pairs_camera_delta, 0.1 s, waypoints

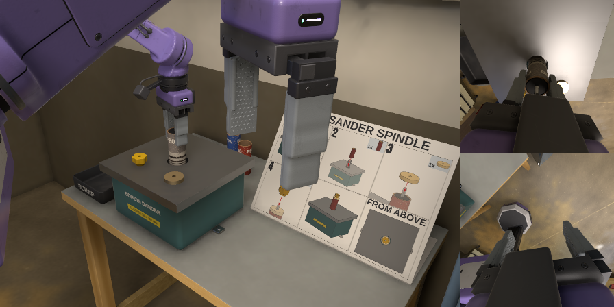R 32 -9 340, -1 89 46, 39 42 -82, 94. L -130 -42 968, -1 89 46, 57 38 -73, 42. Base. Camera 624, 1 -89 -46

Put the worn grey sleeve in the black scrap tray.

R: position x=+0 y=+0 z=+0 | L: position x=+0 y=-56 z=-28 rotation rx=-0.1 ry=+0.0 rz=-0.1 grip=-4 | base forward=+0 left=+0 turn_left=+0.0
